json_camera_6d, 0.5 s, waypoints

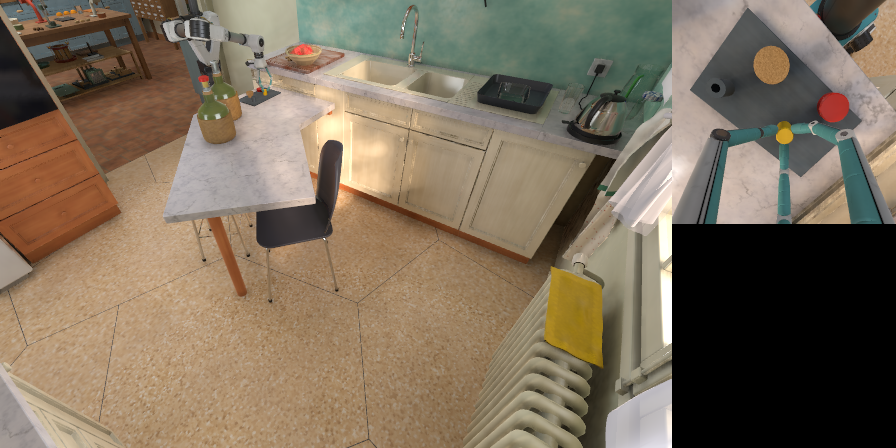R -484 -911 2175, 1 72 69, 39 -64 66, 22, tips 0 -16 199, 16 9 199, -15 9 199. Base. Camera 1639, -2 -72 -69
{"arm": {"position": [-0.484, -0.911, 2.175], "rotation": [-0.921, -0.259, 0.290, 0.388, -0.639, 0.664], "gripper": 0.022, "thumb": [0.000, -0.016, 0.199], "index": [0.016, 0.009, 0.199], "middle": [-0.015, 0.009, 0.199]}, "base": [0.000, 0.000, 0.000]}

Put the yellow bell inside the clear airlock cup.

{"arm": {"position": [-0.484, -0.920, 2.167], "rotation": [-0.921, -0.259, 0.290, 0.388, -0.639, 0.664], "gripper": 0.006, "thumb": [0.000, -0.008, 0.196], "index": [0.004, 0.003, 0.195], "middle": [-0.003, 0.002, 0.195]}, "base": [0.000, 0.000, 0.000]}
